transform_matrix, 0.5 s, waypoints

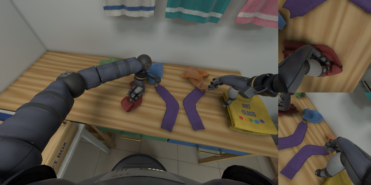R 396 -335 953, 0 0 -100, 97 26 0, 72, tips 15 3 125, 21 90 125, 4 90 125, -12 91 122, -27 93 108. L 462 41 813, -56 60 -57, -38 42 82, 0, tips 15 -39 125, 23 -51 126, 3 -49 125, -13 -47 122, -28 -49 110. Base. Head 0 54. Camera 123 0 1357, 58 0 -81, 0 -100 0
right matrix: -0.257 0.966 -0.004 0.396 0.966 0.257 0.001 -0.335 0.002 -0.003 -1.000 0.953; gripper: 0.072; thumb: 0.015 0.003 0.125; index: 0.021 0.090 0.125; middle: 0.004 0.090 0.125; ring: -0.012 0.091 0.122; little: -0.027 0.093 0.108
left matrix: -0.736 -0.381 -0.560 0.462 -0.677 0.425 0.601 0.041 0.009 0.821 -0.570 0.813; gripper: 0.000; thumb: 0.015 -0.039 0.125; index: 0.023 -0.051 0.126; middle: 0.003 -0.049 0.125; ring: -0.013 -0.047 0.122; little: -0.028 -0.049 0.110
base: 0.000 0.000 0.000
head: 0.001 0.949

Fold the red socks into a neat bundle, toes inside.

right matrix: -0.257 0.966 -0.004 0.397 0.966 0.257 0.002 -0.335 0.002 -0.003 -1.000 0.953
left matrix: -0.730 -0.392 -0.560 0.465 -0.683 0.414 0.601 0.040 -0.004 0.822 -0.570 0.816; gripper: 0.021; thumb: 0.016 -0.029 0.125; index: 0.021 -0.068 0.126; middle: 0.004 -0.065 0.126; ring: -0.012 -0.061 0.121; little: -0.028 -0.064 0.109
